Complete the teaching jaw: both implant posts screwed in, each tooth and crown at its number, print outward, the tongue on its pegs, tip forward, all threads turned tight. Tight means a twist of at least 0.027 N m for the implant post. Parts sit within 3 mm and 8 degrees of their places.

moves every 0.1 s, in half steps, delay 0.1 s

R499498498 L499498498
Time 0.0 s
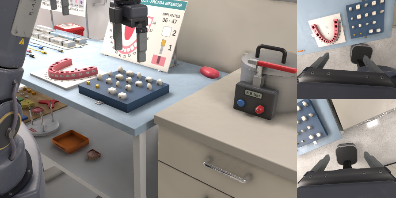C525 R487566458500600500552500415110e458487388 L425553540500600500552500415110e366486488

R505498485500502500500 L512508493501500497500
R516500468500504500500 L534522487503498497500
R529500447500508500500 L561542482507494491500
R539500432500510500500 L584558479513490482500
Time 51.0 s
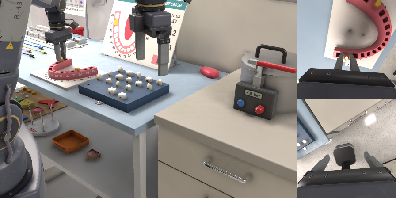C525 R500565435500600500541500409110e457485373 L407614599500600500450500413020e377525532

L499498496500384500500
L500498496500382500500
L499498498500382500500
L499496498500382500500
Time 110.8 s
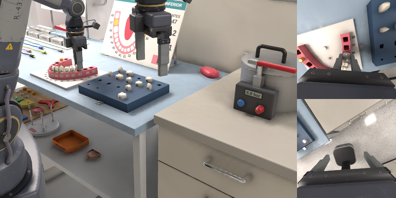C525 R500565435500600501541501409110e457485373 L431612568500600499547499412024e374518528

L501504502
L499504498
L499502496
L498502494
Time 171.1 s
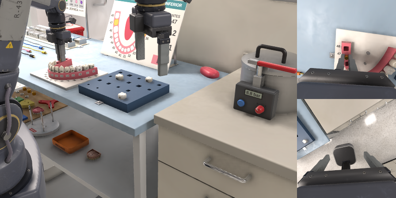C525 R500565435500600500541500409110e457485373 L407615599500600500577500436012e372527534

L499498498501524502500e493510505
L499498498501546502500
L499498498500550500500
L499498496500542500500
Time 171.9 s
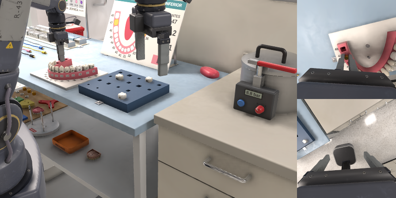C525 R500565435500600500541500409110e457485373 L407615599500600500550500414012e370529535

L499498498500500500510
hold
hold
hold
L500492496502500499515
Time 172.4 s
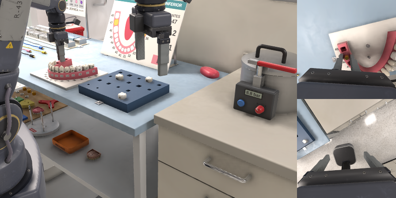C525 R500565436500600500541500409110e457485373 L407615599500600500550500414022e370529535

L502466495
L511438490500494500500
L541430466500474500500
L572436441500448500500
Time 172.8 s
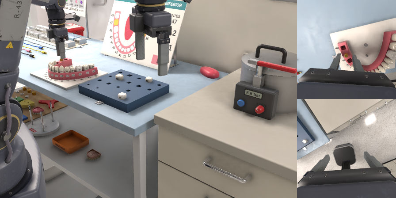C525 R500565436500600500541500409110e457485373 L407611598500600500551500414037e370526533

L595458422500426500500
L602480418500412500500
L605494414500404500500
L605496414500402500500e556480479
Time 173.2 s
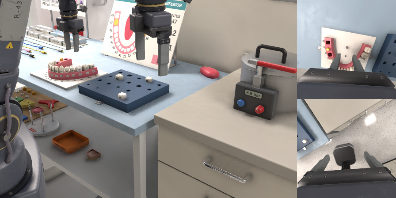C525 R500565435500600500541500409110e457485373 L425601585500600501585500447037e378516527

L605496414499404498500
L607498414499402498500
L605500414499402498500
L604502417500406500500
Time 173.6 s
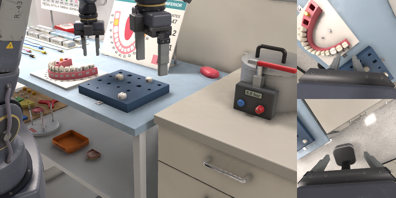C525 R500565435500600500541500409110e457485373 L447600568500600500599500513037e390511522

L600514420500414500500
L592530425500426500500
L562552449499452498500
L534564470499476498500e536532506
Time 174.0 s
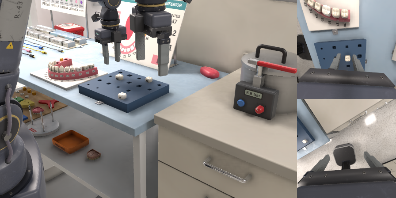C525 R501565435500600500541500409110e457485373 L468604552499600500574500567037e406512516

L509560490e520532514
L503546497e512524510
L498524501e507514506
L497508499e501506504
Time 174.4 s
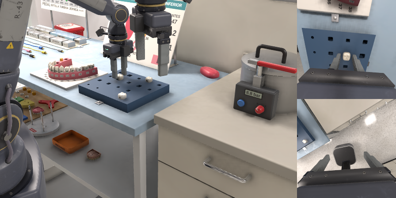C525 R500565435500600500541500409110e457485373 L473616548500600500567500575037e412517518

hold
hold
L499498498500500500463
hold
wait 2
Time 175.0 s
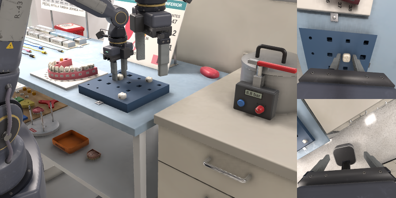C525 R501565435500600500541501409110e457485373 L472617548500600500567500574037e412518518

hold
hold
L499494498
L499470498
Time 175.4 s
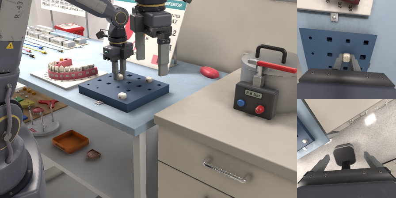C525 R501565435500600500541501409110e457485373 L472617548500600500567500574025e412518518

L496440501
L481414511502508499500
L458406524500518500500
L428424542500534500500
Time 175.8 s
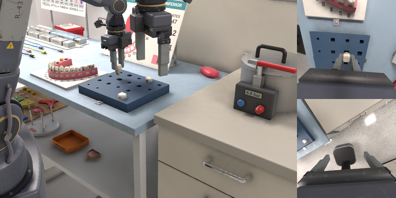C525 R501565435500600500541501409110e457485373 L470604550500600501570500572025e409513516

L408454556500546500500
L396480564500554500500
L395492567500556500500e432500523
L391498568501558502500
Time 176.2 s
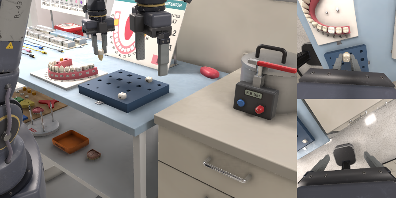C525 R500565435500600501541501409110e457485373 L451596561501600500589499545025e395507517

L395498567501558502500
L396498564500558500500
L392498566500558500500
L391500568501558502500
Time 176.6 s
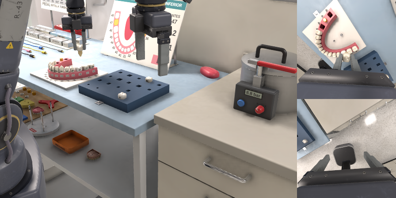C525 R500565435500600501541501409110e457485373 L430596575500600500600500506025e382508521

L395504567501556502500
L403520560501550502500
L416536550500538500500e463536527
L446546533500524500500
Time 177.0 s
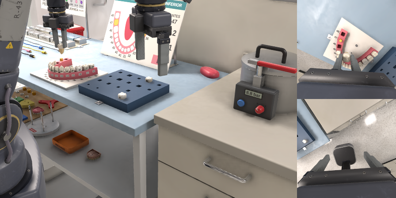C525 R500565435500600500541501409110e457485373 L409599588500600500595500469025e373512524

L473544514
L492526503
hold
L499498498502500499500
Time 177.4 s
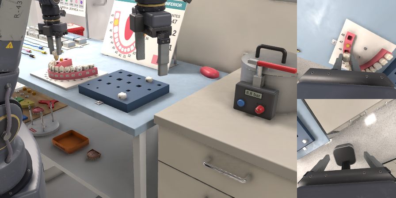C525 R500565435500600500541500409110e457485373 L403606592500600500593500463025e369517528

hold
hold
L499508498
L499520498
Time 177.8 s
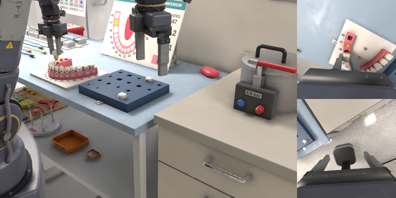C525 R500565435500600500541500409110e457485373 L403606592500600500593500463025e369517528

L499528498
L499526498
L499524496
L499518496
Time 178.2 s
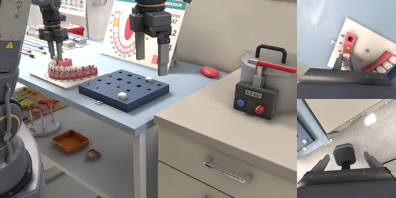C525 R500565436500600500541500409110e457485373 L403612592500600500593500463025e369519529

L499514498
L499510498
hold
L499502498
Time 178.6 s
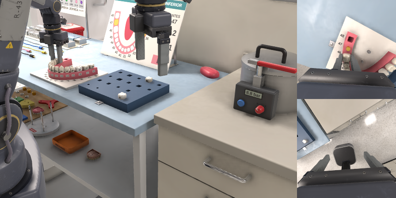C525 R500565435500600500541500409110e457485373 L403615592500600500593500463025e370521530

L499504498
hold
hold
L499498498
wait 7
L499498498500500500510
L499498498500500500509
hold
hold
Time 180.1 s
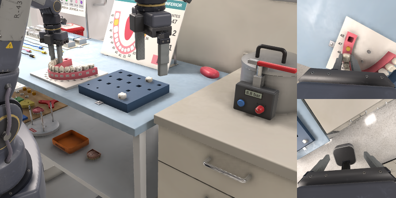C525 R500565435500600500541500409110e457485373 L403615592500600500593500463025e370521530

hold
hold
L499490496
L500468496
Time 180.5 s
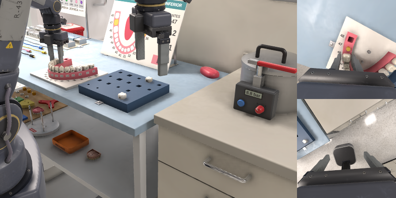C525 R500565436500600500541500409110e457485373 L403615592500600500593500463034e370521530

L507446489500500500506
L530432465502494499500
L553436436500484500500
L569456415500472500500
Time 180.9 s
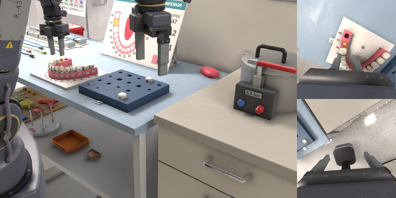C525 R500565436500600500541500409110e457485373 L407605588500600500594500465040e370515527

L577478403500460500500
L582492399500454500500
L581496402500454500500e529474474
L582498399500452500500
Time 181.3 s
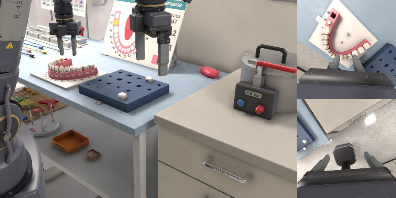C525 R500565435500600500541500409110e457485373 L421600571500600501599500489040e375505518

L579500402500452500500
L582498399499452498500
L579498402499452498500
L579498402499452498500
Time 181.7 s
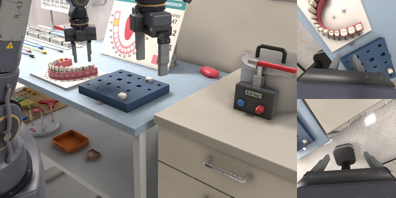C525 R500565435500600500541500409110e457485373 L439601551500600501597500523040e383501513

L582498399498450501500
L582498399498450501500e555500482
L580500400500452500500e557502481
L579500402499452498500
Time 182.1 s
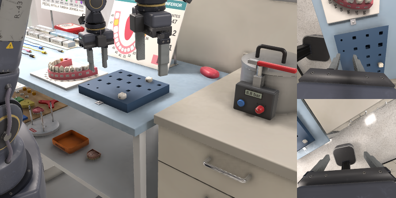C525 R501565435500600500541500409110e457485373 L458601529499600500582500558040e394499509

L581506402499454498500
L575522408500462500500
L563538423500474500500
L540546451499486498500
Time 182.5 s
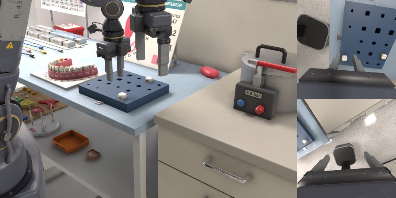C525 R501565435500600500541500409110e457485373 L473604510499600500562500579040e407500503

L519542476501494497500
L504526492
hold
hold
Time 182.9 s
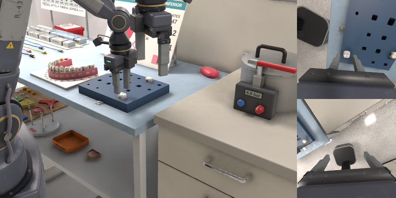C525 R501565435500600501541501409110e457485373 L478611505500600501558500582040e416504501

hold
hold
hold
L498500501
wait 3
L498506501500502500500
L500516500
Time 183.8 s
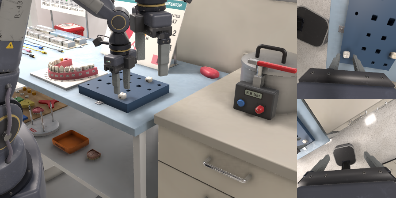C525 R501565435500600501541501409110e457485373 L478611505500600501558499581040e415504501

L500522500500502500500
L499522498
L497518499e506514511
L497512499500500500461e503512509
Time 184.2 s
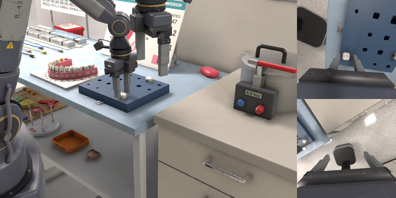C525 R501565435500600501541501409110e457485373 L478615505500600500559500581040e417506502

Le504506505
hold
hold
hold
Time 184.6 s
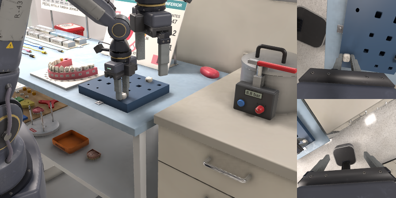C525 R501565435500600501541501409110e457485373 L478617505500600500559500581024e418507503

hold
L497494499
L497470499
L495442504500502500500
L477424530500508500500
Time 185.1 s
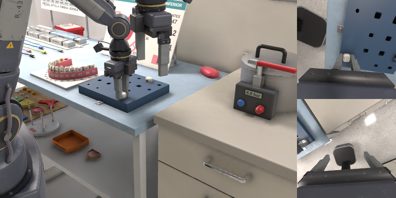C525 R501565435500600500541501409110e457485373 L478615505500600500559500581024e417506503

L454426560500516500500
L433452584500528500500
L423476597500540500500
L422494599499548503500e437504538
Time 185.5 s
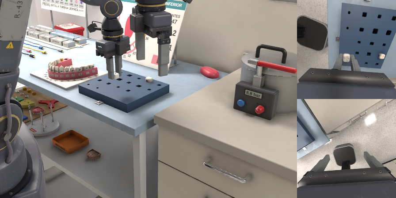C525 R500565435500600501541501409110e457485373 L470601516501600501568499573024e404500505

L422496601501552502500e441510537
L421498604500552500500
L422498601500552500500
L421498604500552500500
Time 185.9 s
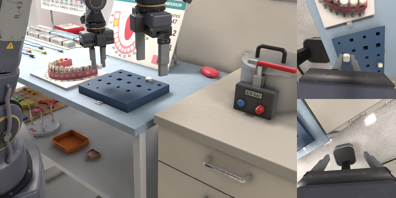C525 R501565435500600500541501409110e457485373 L453601537500600500589500545024e391501511

L422498599503552501500
L422498599503552501500
L422498601500554500500
L421498604500554500500e463534537
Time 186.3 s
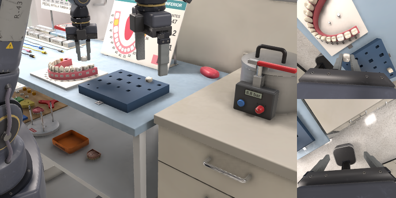C525 R500565435500600501541501409110e457485373 L437600558500600500600500510024e382504516

L421500604500554500500
L420500602502552499500
L424502599502550499500
L426510594503542501500
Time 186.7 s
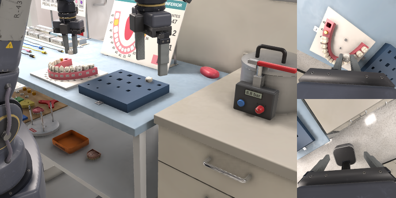C525 R500565435500600501541501409110e457485373 L421601580500600499596499472024e375511524

L435522584501530502500
L455534557501516502500
L473536531502508499500
L489524510
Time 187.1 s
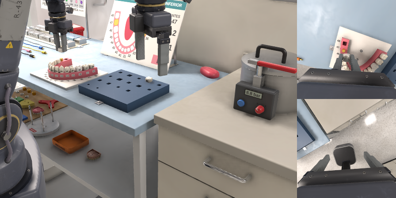C525 R500565436500600500541500409110e457485373 L409604596500600499588500452024e373522531

hold
hold
hold
hold
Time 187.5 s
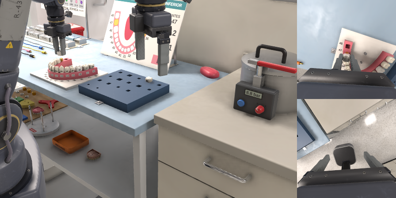C525 R500565435500600500541500409110e457485373 L406608599500600500587500450024e373524532

hold
hold
L500496496
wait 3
L501500497
L501506497
L501508497
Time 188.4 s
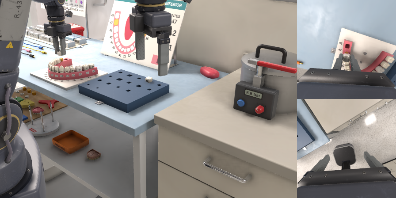C525 R500565435500600500541500409110e457485373 L407608599500600500587500450024e373524532

L499510496
L499510496
L499510498
L499510498
